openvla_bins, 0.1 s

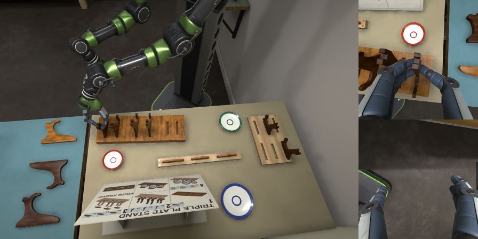R -443 -189 1068, -21 68 71, -95 3 -32, 126, tips 0 -75 146, 12 74 147, -12 74 147. L -355 25 861, 10 81 58, -99 12 1, 2, tips 0 8 143, 12 -12 147, -12 -12 146. Base. Camera 1759, 4 -46 -89

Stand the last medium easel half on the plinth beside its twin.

128 128 128 128 128 128 255 128 128 128 128 128 128 128 128 128 128 129 128 128 128 128 0 128 128 128 128 128 128 128 128 128 128 128 128
